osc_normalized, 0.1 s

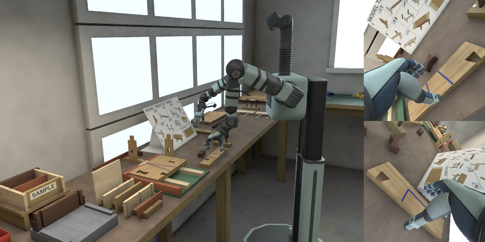R 521 -423 59, -1 0 -100, 45 89 0, 81, tips 12 -10 103, 18 88 105, 3 88 106, -11 89 102. L 429 93 62, 1 0 -100, -92 40 -1, 64, tips 13 -1 104, 18 -78 106, 4 -78 106, -11 -78 102. Base. Camera 450 1702 642, 9 -96 -25, -100 -9 -4

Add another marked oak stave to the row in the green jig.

[0.008, 0.002, -0.078, 0.000, 0.000, 0.000, -1.00, 0.000, 0.000, 0.000, 0.001, -0.021, 0.001, 0.000, -0.012, -0.001, 0.000, -0.008, 0.000, -0.001, -0.003, -0.075, 0.000, 0.000, 0.000, -0.53, -0.001, -0.017, 0.000, 0.000, 0.000, 0.000, 0.000, 0.000, 0.000, 0.000, 0.014, 0.000, 0.000, 0.000, 0.000]
